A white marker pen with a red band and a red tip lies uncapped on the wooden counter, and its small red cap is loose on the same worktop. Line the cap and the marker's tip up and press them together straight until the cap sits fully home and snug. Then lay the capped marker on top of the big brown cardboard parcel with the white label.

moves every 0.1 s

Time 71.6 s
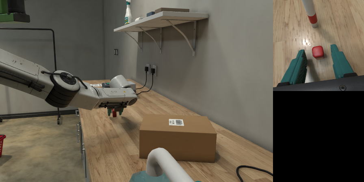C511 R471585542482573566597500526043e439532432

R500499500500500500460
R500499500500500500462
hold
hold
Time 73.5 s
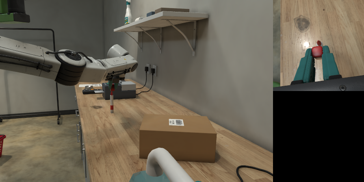C511 R468551551482573566596500526018e444515438

R500497501
hold
hold
R498500505
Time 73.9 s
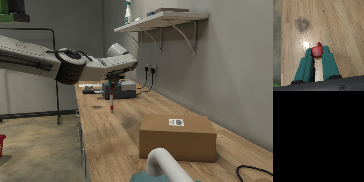C511 R468550552482573566597500526018e444515438

R497501511
R496502517
R496503518
R496506514
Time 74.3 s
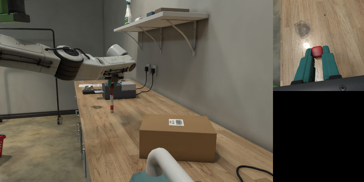C511 R466551558482573566596501526018e440513445

R498508507
R500511502
R500513500
R500514500
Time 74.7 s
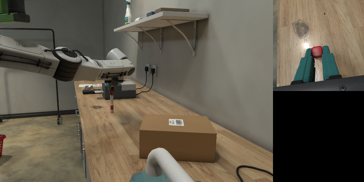C511 R466557559482573566596500526018e438514447

R500512500
R500509500
R500507500
R499507500
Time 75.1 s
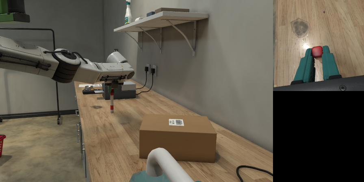C511 R466559560482573566597500526018e437515448

R499508499
hold
hold
R499504499
R499500499
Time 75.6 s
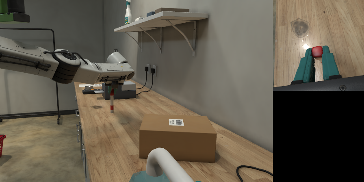C511 R466559559482573566597500526018e437516448

R499491500
R500481501
R500478500
R500483499
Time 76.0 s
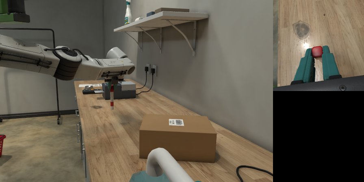C511 R466554560482573566597500526018e439513447

R500491499
R500496500
hold
hold
hold
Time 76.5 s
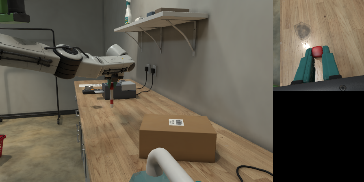C511 R466551559482573566596500526018e439512447

R503499494499498498500
R506498486497496495500
R512497475495493491500
R515497466493490488500
